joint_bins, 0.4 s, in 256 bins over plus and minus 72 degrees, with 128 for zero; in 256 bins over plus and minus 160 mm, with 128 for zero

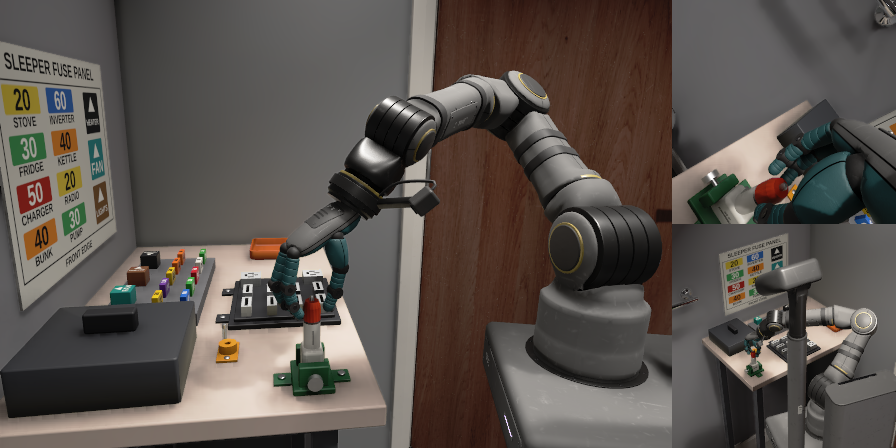R joints 71 51 112 129 108 -50 -137, 409 152 973, 0 0 -100, 87 50 0, 25, tips 12 21 104, 20 58 105, 5 58 105. Torso joints 495. Base. Camera 314 629 1188, 14 -96 -24, -99 -15 2

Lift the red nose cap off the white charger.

112 78 118 117 146 108 208 79 128 128 128 128 128 128 128 128 128 128 128 128 128
